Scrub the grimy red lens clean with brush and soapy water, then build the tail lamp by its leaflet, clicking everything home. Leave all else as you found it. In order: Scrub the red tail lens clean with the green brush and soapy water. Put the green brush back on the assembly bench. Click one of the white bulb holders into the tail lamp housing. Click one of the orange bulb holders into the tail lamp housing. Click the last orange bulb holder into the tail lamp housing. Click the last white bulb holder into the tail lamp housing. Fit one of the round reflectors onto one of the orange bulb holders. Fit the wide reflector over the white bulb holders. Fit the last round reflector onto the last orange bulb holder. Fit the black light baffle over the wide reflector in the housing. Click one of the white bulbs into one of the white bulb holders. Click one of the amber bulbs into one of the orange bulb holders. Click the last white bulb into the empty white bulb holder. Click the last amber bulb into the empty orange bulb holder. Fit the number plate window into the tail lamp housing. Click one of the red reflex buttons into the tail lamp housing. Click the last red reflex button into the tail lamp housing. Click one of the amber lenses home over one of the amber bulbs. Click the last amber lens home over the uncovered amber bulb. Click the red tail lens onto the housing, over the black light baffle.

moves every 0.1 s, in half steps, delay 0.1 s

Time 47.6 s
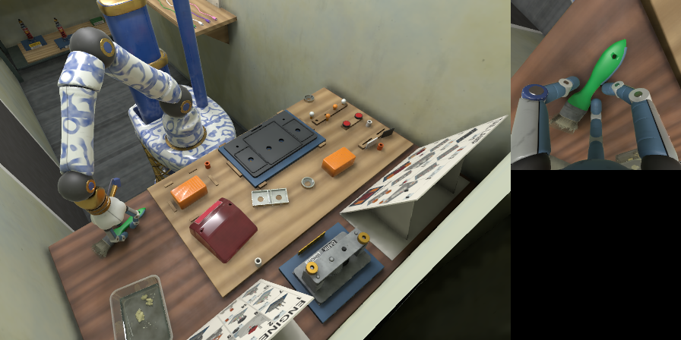C551 R397699356506599509584500446046t500460646i523514646m477513646e401592417

R500480500t500503500m493504501
R500462500t500504501
R502468501t500504500m499501500
Rt500505500m501500500
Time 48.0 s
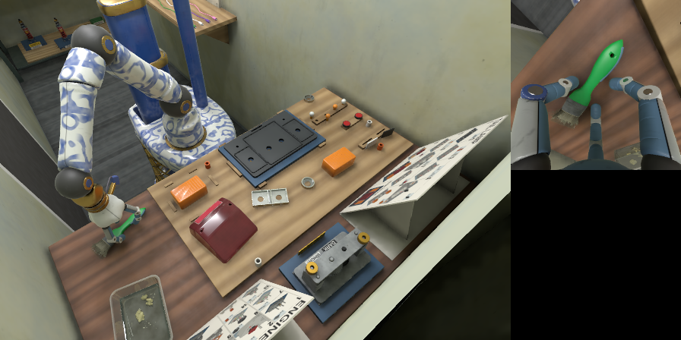C551 R398694356506599509584500446051t500464647i527516647m471517646e403590420

hold
Rm501499500
R500496500t500502500i498498500m502499500
R504474498t500504500i496497500m504498500
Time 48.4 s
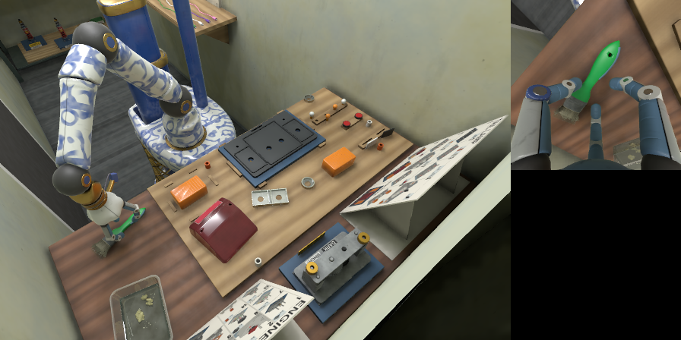C551 R398693356506599509584500446047t500468646i527516647m472516646e403590420

R514450495t500504500m504498500
R538434488499502502500t500504500i496498500m504498500
R564432480t500504500i496498500m504497500
R586446471499502502500t500504500m504497500
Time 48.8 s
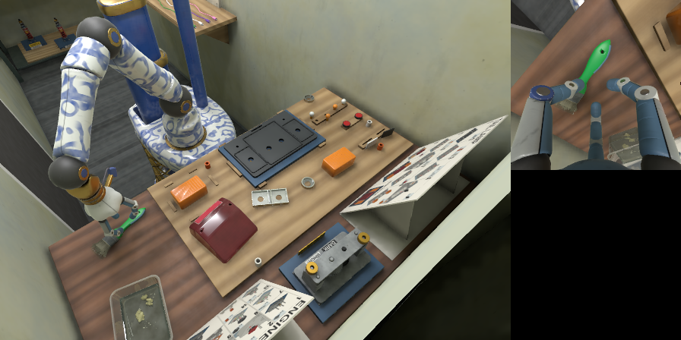C551 R405681354505599509583500445037t500473646i522513647m477514646e408587423

R597464469497502500500t500501500i498499499m502499499
R602480468497502500500t500506498i491495497m508495497
R605490467499502502500t500501500i498499500m502499500
R606498466499502502500t500506498i492496497m507496497
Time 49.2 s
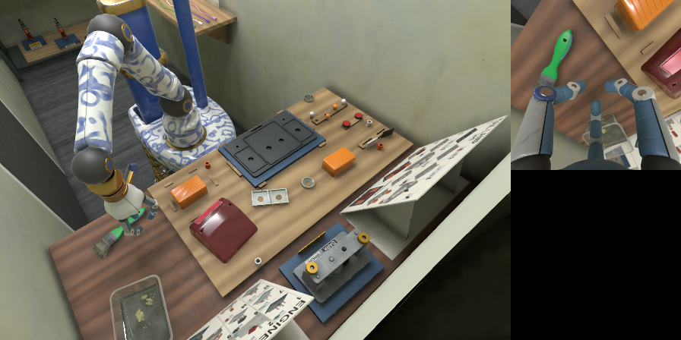C551 R423676348504600507583500444027t500477645i517510645m482510645e415587419

R606500466496504502500t500499502i503502502m497502502
R606500466t500499501e525518462
R606500466496502502500i505503502m496502502e527522456
R603500466496502502500
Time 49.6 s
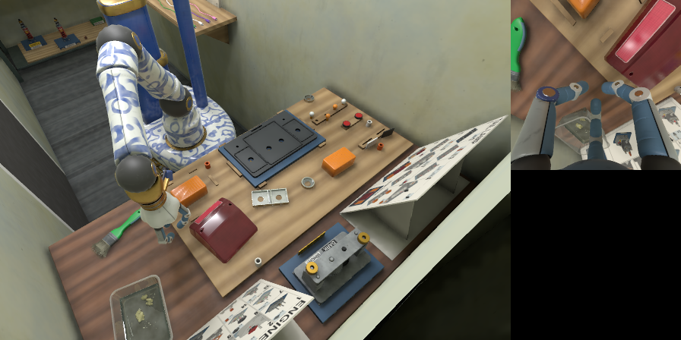C551 R448676340502600506582502442029t500477647i519511647m481511646e421591410

R605500467
R605502467497502500500
R605504465496504502500
R603508466
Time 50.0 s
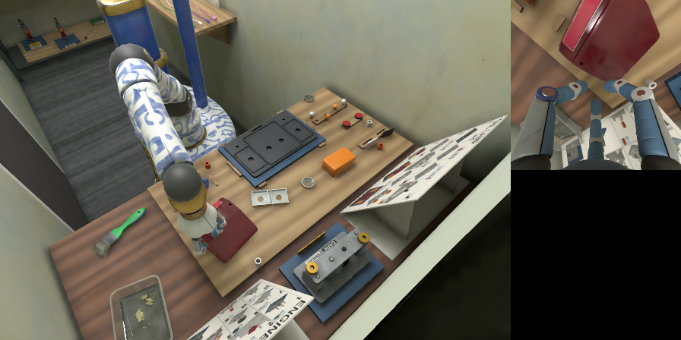C551 R468676334500600504581502441030t500477646i520512647m480511646e431598400

R603516466497502500500
R597528469496502502500
R588540474
R557546482
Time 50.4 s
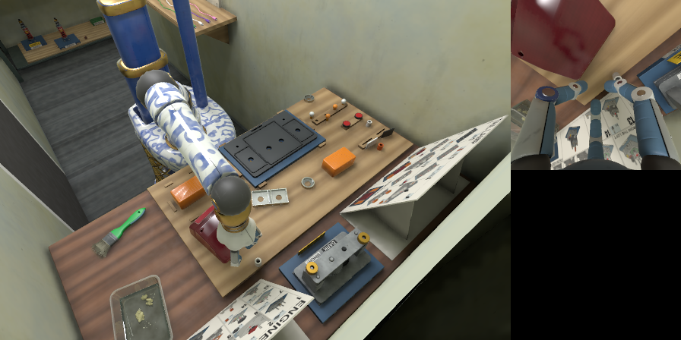C551 R489680327498600503580503440030t500477646i520512647m480511646e446610391

R530546489
R511528495
R503510500498500499500
hold
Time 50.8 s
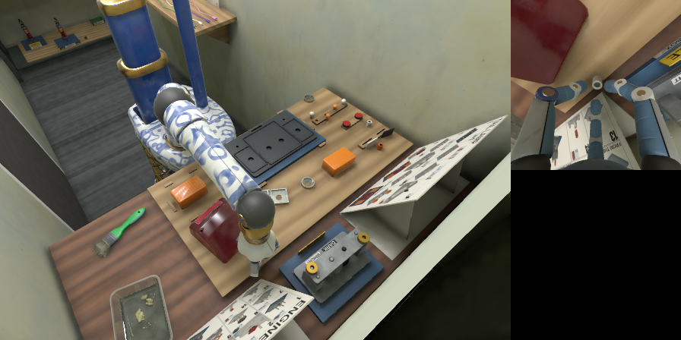C551 R495688325498600502580502440030t500477646i520512647m480511646e449614389

hold
hold
hold
R500520503
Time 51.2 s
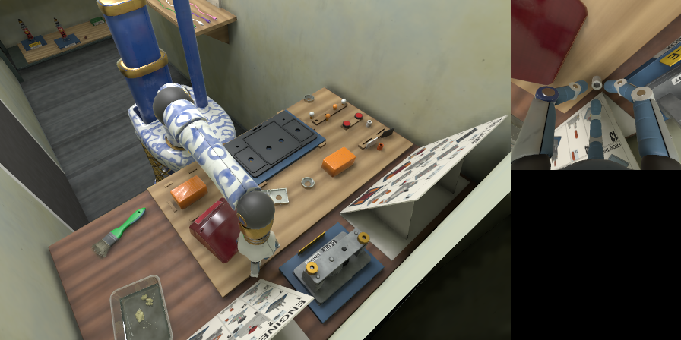C551 R495688325499600502580502439030t500477646i520512647m480511646e448614389

R502538504497502500500
R502530501
R502510501
hold
